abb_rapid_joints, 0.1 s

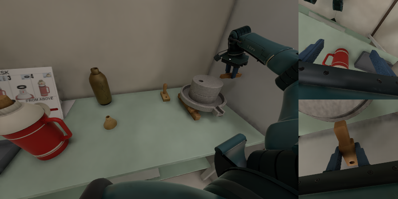R joints 117 71 -106 54 -109 100 -100, 413 -697 1013, -7 -33 -94, 98 -22 0, 31. L joints 139 68 -90 124 -47 115 -114, 260 272 1126, 0 1 -100, 0 100 1, 110. Torso joints 318. Base. Head -24 38. Camera 108 -36 1259, 72 -32 -62, -41 -91 0
T_ROB_R: MoveAbsJ [117.2,71.3,-106.2,53.7,-108.6,99.9,-99.9], vmax, fine, tool0;
T_ROB_R: g_MoveTo 31.0;
T_ROB_L: MoveAbsJ [138.9,68.0,-89.7,124.0,-46.6,115.2,-113.8], vmax, fine, tool0;
T_ROB_L: g_MoveTo 110.0;
Set_torso [317.9];
Set_base [0.0,0.0,0.0];
Set_head [-24.3,38.0];

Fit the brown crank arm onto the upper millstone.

T_ROB_R: MoveAbsJ [114.6,72.5,-106.3,55.2,-107.8,97.4,-98.0], vmax, fine, tool0;
T_ROB_R: g_MoveTo 0.0;
